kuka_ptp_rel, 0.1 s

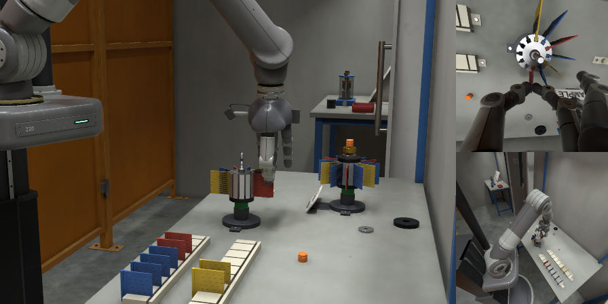R joints -25 40 23 103 -25 45 -74, 446 396 985, -6 9 -99, -43 89 11, 0, tips 0 -12 175, 30 95 176, 0 8 177, -30 96 176. Torso joints 871. Base. Camera 1180 -692 1296, -61 77 -20, 79 62 0

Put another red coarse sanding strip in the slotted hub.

PTP_REL {A1 0.19, A2 0.60, A3 0.98, A4 -0.68, A5 -1.21, A6 1.05, A7 -3.43}
GRIP(0.3)
